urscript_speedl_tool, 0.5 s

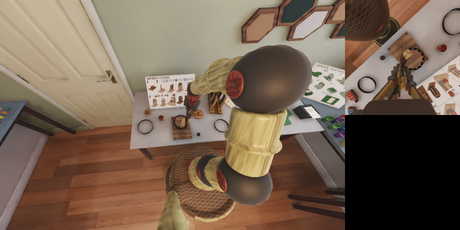R 121 731 419, 1 100 0, -84 1 54, 6. Base. Camera 946, 0 87 50, 100 0 0

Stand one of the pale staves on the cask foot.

speedl(in_tool([0.001, -0.003, 0.016, 0.00, 0.01, -0.02]), a=5)
rq_move(255)
set_base([0.000, 0.000, 0.000])
